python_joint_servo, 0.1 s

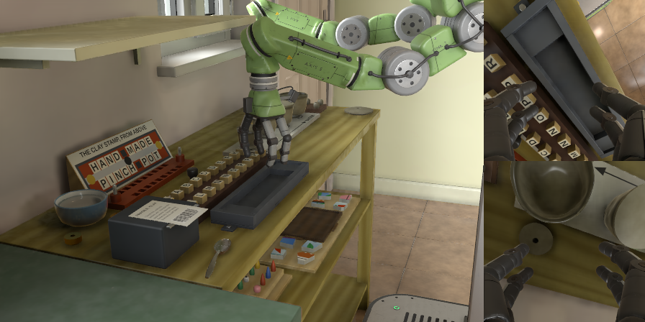R joints 2 24 45 40 127 140 13, 617 -214 100, -1 1 -100, -36 93 1, 91, tips 19 -54 147, 18 53 147, -18 53 147, -18 -53 147. L joints 28 -38 85 64 123 145 59, 383 359 79, 0 0 -100, -82 57 0, 73, tips 19 45 146, 18 -44 146, -18 -44 146, -18 45 146. Torso joints 688. Base. Camera -61 1462 453, 39 -87 -31, -91 -40 -3
right.servo_j([0.035, 0.411, 0.784, 0.696, 2.212, 2.439, 0.234])
right.gripper.move(0.091)
right.move_thumb(0.019, -0.054, 0.147)
right.move_index(0.018, 0.053, 0.147)
right.move_middle(-0.018, 0.053, 0.147)
right.move_ring(-0.018, -0.053, 0.147)
left.servo_j([0.491, -0.666, 1.492, 1.117, 2.139, 2.527, 1.035])
left.gripper.move(0.073)
left.move_thumb(0.019, 0.045, 0.146)
left.move_index(0.018, -0.044, 0.146)
left.move_middle(-0.018, -0.044, 0.146)
left.move_ring(-0.018, 0.045, 0.146)
torso.move(0.688)
base.move(0.000, 0.000, 0.000)

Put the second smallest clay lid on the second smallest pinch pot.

right.servo_j([0.100, 0.474, 0.625, 0.720, 2.310, 2.287, 0.338])
left.gripper.move(0.074)
left.move_thumb(0.019, 0.044, 0.146)
left.move_index(0.018, -0.045, 0.147)
